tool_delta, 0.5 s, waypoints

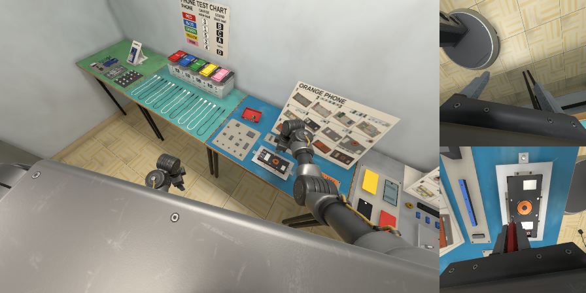R 333 748 425, 0 100 0, -42 0 -91, 16. L -210 778 257, 0 100 0, -38 0 93, 94. Base. Camera 841, 0 86 51, 100 0 0

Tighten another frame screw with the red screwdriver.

R502497503500501625485 L499500500500500500500 B500500500
